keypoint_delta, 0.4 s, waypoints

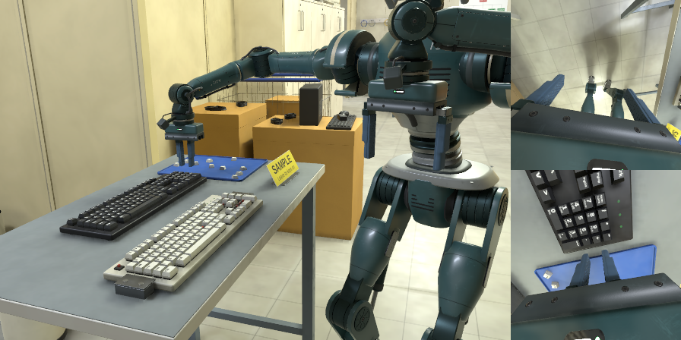R -223 361 1370, 0 100 0, -93 1 37, 23. L 233 191 725, 0 100 0, -72 0 70, 110. Base. Camera 419, -1 28 96, 100 3 0

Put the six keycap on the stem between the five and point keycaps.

R440522657500499501500499501 L500500500 B500500500
